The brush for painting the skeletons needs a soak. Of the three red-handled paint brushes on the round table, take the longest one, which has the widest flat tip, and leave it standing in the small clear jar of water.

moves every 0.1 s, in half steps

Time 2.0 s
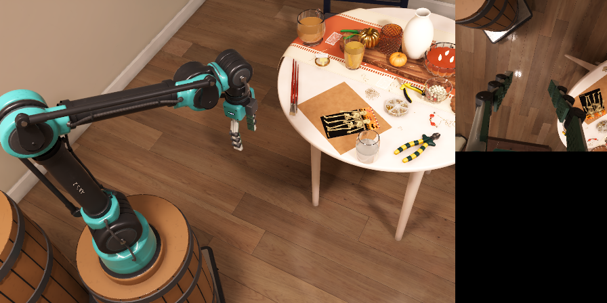C552 R475770478500600500554500584066

R534518600504526499493
R534520600503526500500
R534520600503524500492
R534520600503524500500
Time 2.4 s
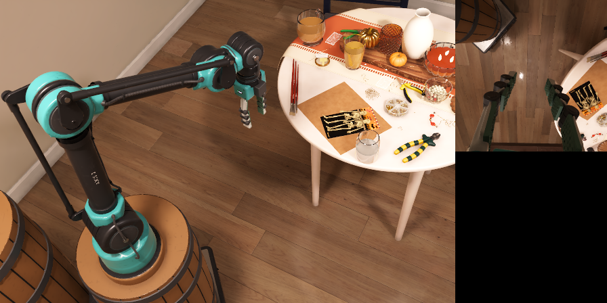C552 R482775500501600501569499573052

R534520597503526500491
R535520599503526500500
R535522599503526500490
R534522597503524500500
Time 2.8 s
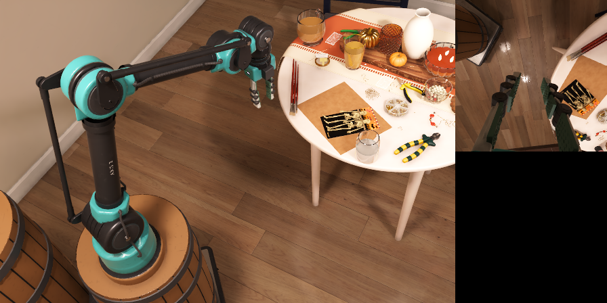C552 R489780522500600501582499558037

R534522597503524500489
R534524597503524500500
R531524597503524500493
R533524596503526500500
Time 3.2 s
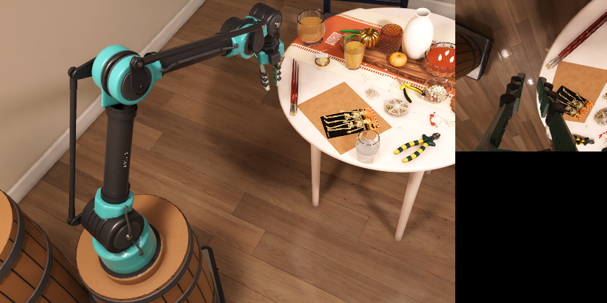C552 R497786544500600502591499542024

R533526596503526500500
R534528594503524500500
R534528594504524499500
R533528593504524499500
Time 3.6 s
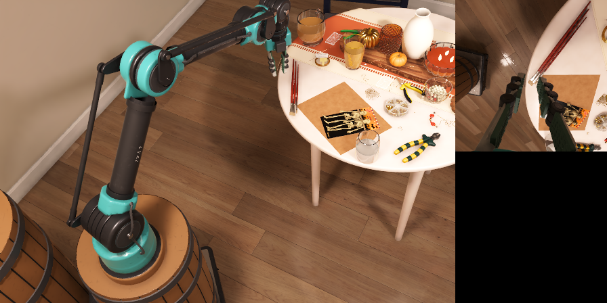C552 R504793565500600503597499523024

R533530593503524500500
R531534594503524500500
R531536591503524500500
R531540589504524499500
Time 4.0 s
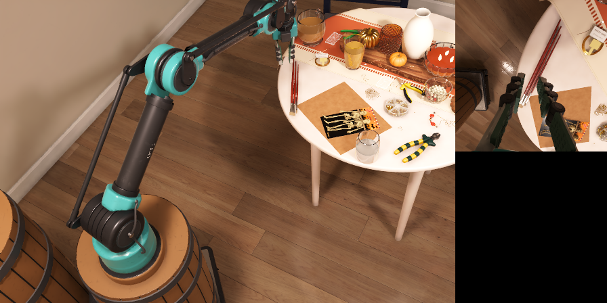C552 R511801586500600504600500505024

R530546587504522499500
R527550576504518499500
R521552560504516499500
R513546540506512500500
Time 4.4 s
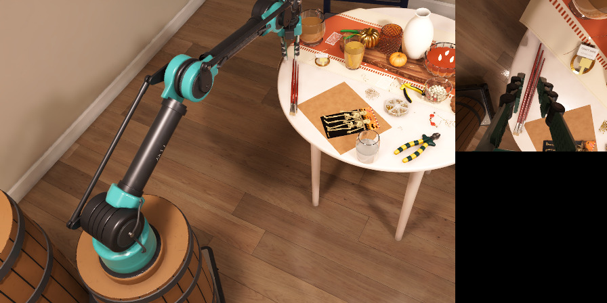C552 R516813602501600506600500491024

R508538520
R504522507503502500500
R501506501
hold
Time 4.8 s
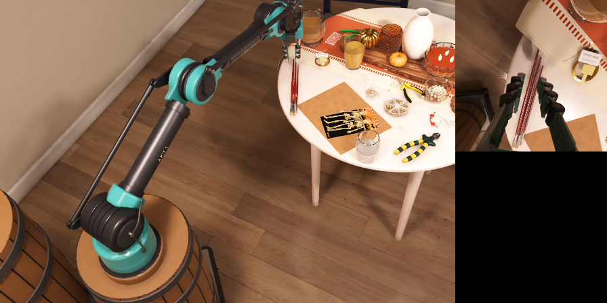C552 R517818604500600507599500490024

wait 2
R499496499
R499494499
R497492497
hold
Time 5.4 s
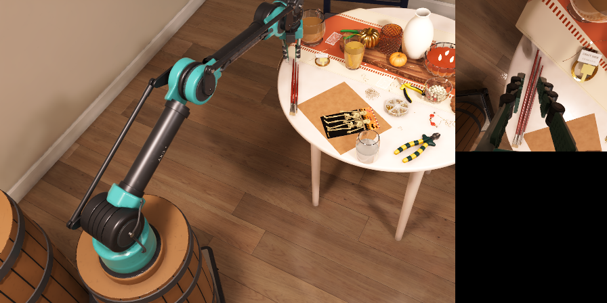C552 R517817604500600507599500490024

hold
hold
R501500516507500499491
R503506535514502498500
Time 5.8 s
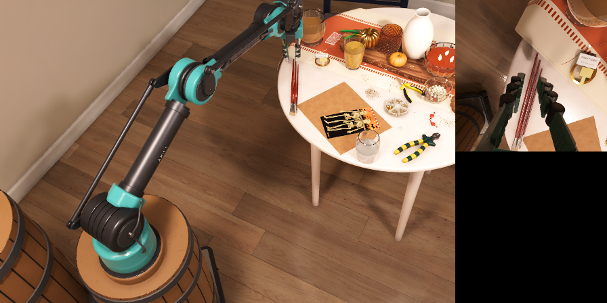C552 R517818607501599511599500490024

R507518551520502498500
R508526555521500496500
R507528540517500498500
R502524520510500499500
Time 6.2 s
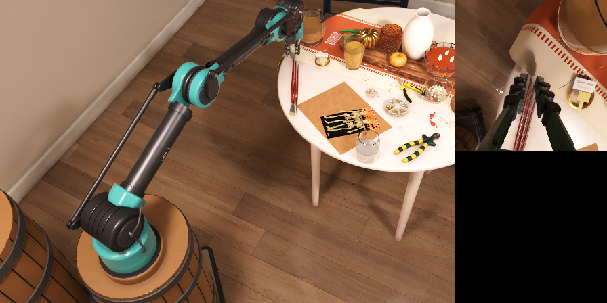C552 R519824617503597523599500489015

R501518504
R499514499
R499508496
R499504496
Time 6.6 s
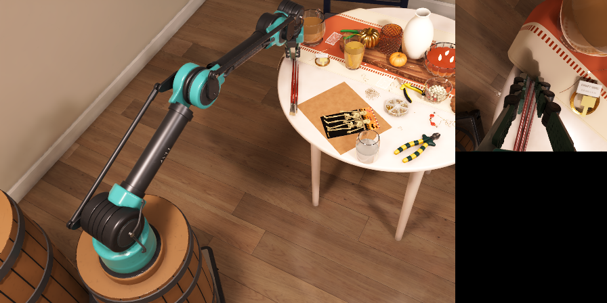C552 R519828617503597524599500489015

hold
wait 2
R499494499500500500485
hold
hold
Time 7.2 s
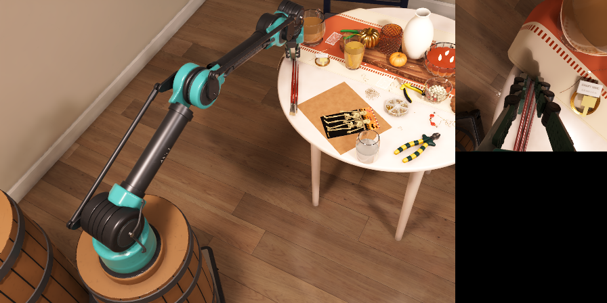C552 R519828617503597524599500489012

hold
hold
hold
hold
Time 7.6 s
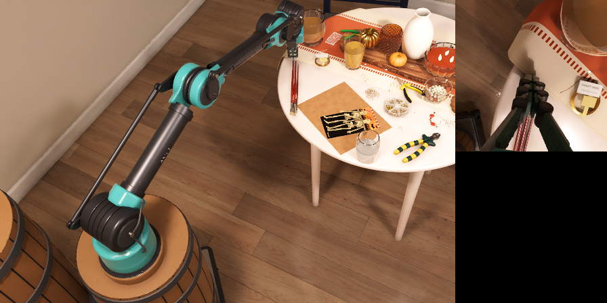C552 R519828617503597524599500489000

hold
hold
hold
R500496497500500500515
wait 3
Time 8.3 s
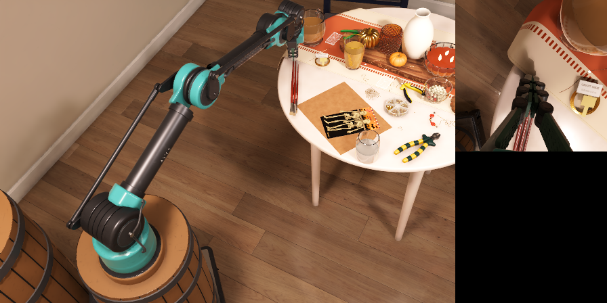C552 R519828617503597523599500489001

hold
hold
hold
hold
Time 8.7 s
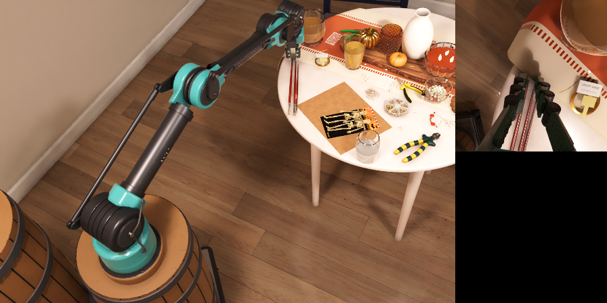C552 R519828617503597523599500489015

R499498499
R499500499
R497500497
R497498497
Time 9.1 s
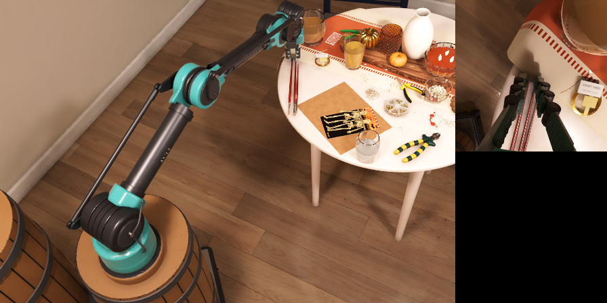C552 R519828616503597523599500489015

hold
hold
R496500498
R496502498
R496502498
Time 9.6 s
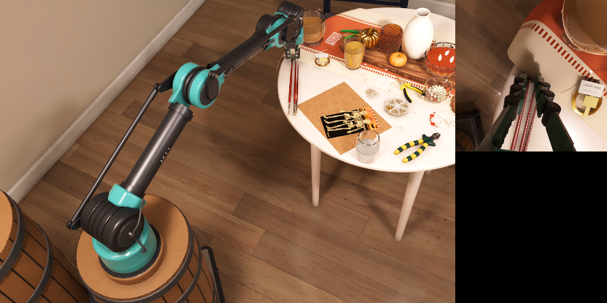C552 R519829616503597524599500489015

hold
hold
R497502497501500501492
R497502497501500501492
R499502499500500500492
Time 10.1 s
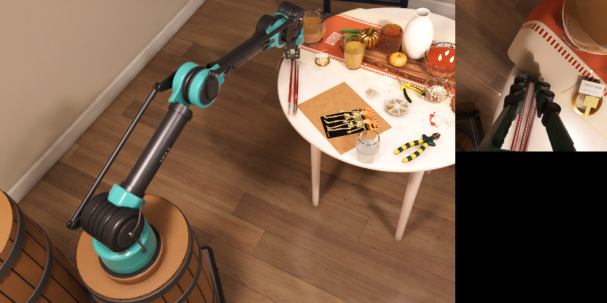C552 R519829616503597524599500489015

hold
R497502500500500500493
R500500497500500500495
hold
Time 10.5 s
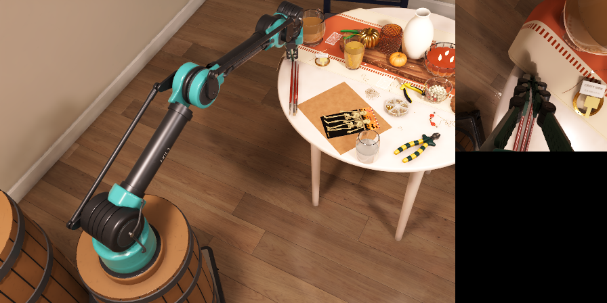C552 R518829616503597524599500489004

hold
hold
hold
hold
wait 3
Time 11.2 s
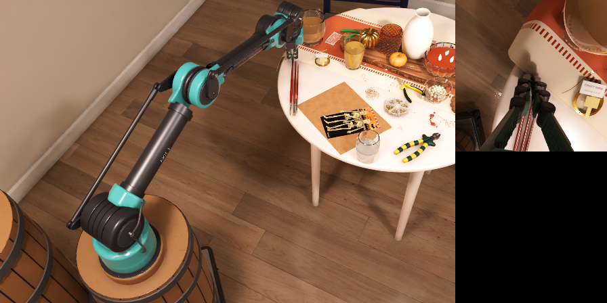C552 R518829616503597524599500489003

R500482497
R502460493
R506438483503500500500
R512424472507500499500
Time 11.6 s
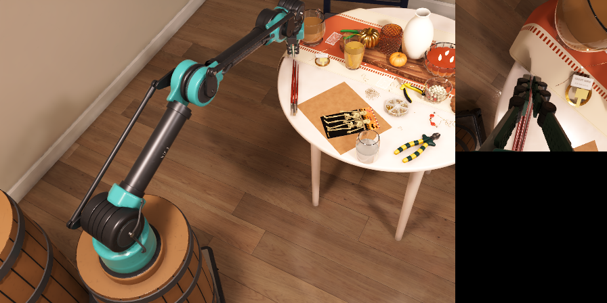C552 R520820614503597525599500489004

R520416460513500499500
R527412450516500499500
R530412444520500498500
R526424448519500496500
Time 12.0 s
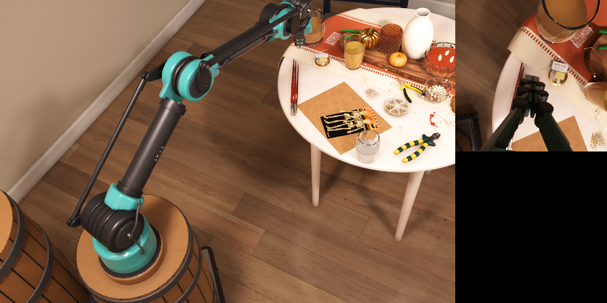C552 R525802604504593537599500489000

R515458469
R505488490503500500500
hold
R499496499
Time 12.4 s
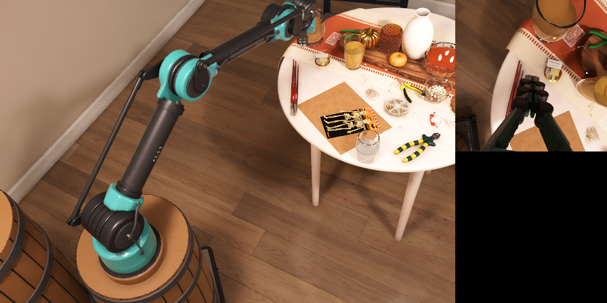C552 R527799601504592539599500489000

hold
R494502505497500500515
R487516521493500501500
R479536539490500501500
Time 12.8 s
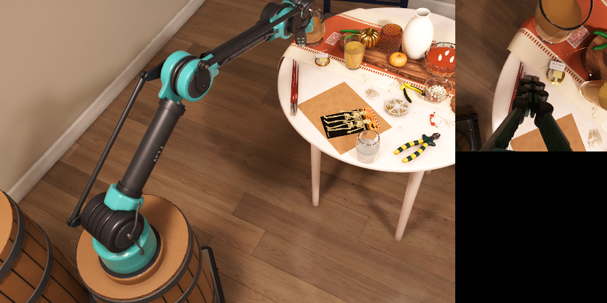C552 R525802605504593536599500489000

R474556552484500501500
R473570553483500502500
R476582545487502501500
R482578528492502500500
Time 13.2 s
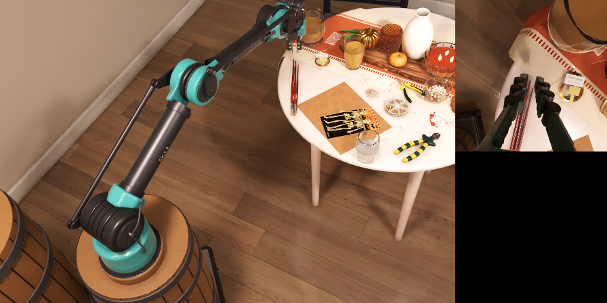C552 R520819616503597526599500488015

R490558512494500500500
R496538501
R497522497
R499512496
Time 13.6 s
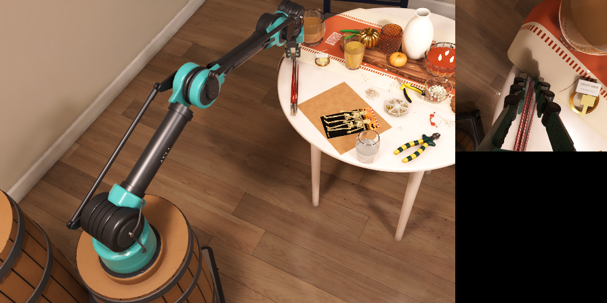C552 R519828616503597524599500489015

R500504497
R500500497
hold
hold
hold
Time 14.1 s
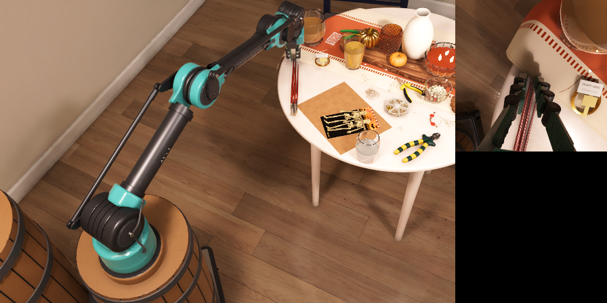C552 R519828616503597524599500489015

R494498500
R490498498
R486498500
R482498501500498500500
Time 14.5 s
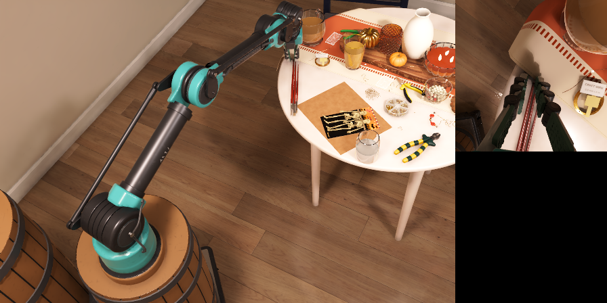C552 R517829616503597524599500489015

R479498501500496500500
R482500498499496501500
R488498490496496501500
R491498476490496501500
